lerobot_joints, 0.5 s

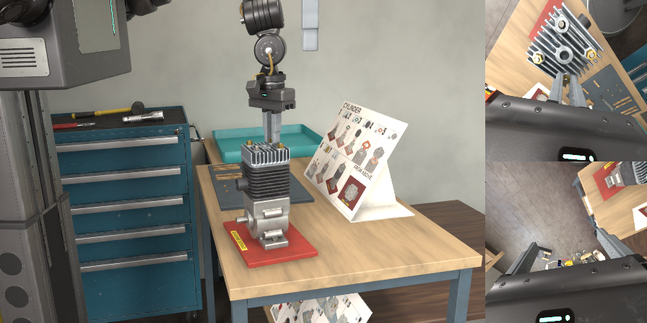R joints 128 25 -129 83 -74 36 141, 585 -293 498, 0 0 -100, 0 100 0, 110. L joints 105 3 -128 97 -51 11 -127, 506 75 262, 0 1 -100, -77 64 0, 13. Torso joints 916. Base. Camera 567 -980 518, -12 95 -29, 99 12 -4
{"right_j1.pos": 127.7, "right_j2.pos": 25.2, "right_j3.pos": -128.7, "right_j4.pos": 82.9, "right_j5.pos": -74.2, "right_j6.pos": 35.8, "right_j7.pos": 141.0, "right_grip.pos": 100, "left_j1.pos": 105.3, "left_j2.pos": 3.1, "left_j3.pos": -128.5, "left_j4.pos": 96.8, "left_j5.pos": -51.5, "left_j6.pos": 11.2, "left_j7.pos": -127.4, "left_grip.pos": 12, "t1.pos": 916.2, "forward.pos": 0.0, "left.pos": 0.0, "turn_left.pos": 0.0}

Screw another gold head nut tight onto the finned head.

{"right_j1.pos": 127.7, "right_j2.pos": 25.3, "right_j3.pos": -128.6, "right_j4.pos": 83.0, "right_j5.pos": -74.3, "right_j6.pos": 35.8, "right_j7.pos": 141.1, "right_grip.pos": 100, "left_j1.pos": 105.4, "left_j2.pos": 3.3, "left_j3.pos": -128.5, "left_j4.pos": 97.2, "left_j5.pos": -51.1, "left_j6.pos": 10.6, "left_j7.pos": -127.8, "left_grip.pos": 21, "t1.pos": 916.2, "forward.pos": 0.2, "left.pos": 0.0, "turn_left.pos": 0.0}
